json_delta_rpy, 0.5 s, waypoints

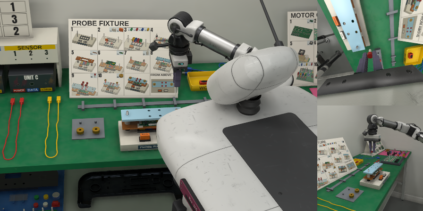R 733 -83 186, 0 0 -100, 97 -26 0, 15. Camera -642 568 1205, 74 -32 -60, -37 -93 3

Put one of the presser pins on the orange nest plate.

{"arm": {"position": {"x": -10.3, "y": 95.1, "z": -6.2}, "rotation": {"roll": 0.2, "pitch": 0.0, "yaw": 0.0}, "grip": 0.10}}
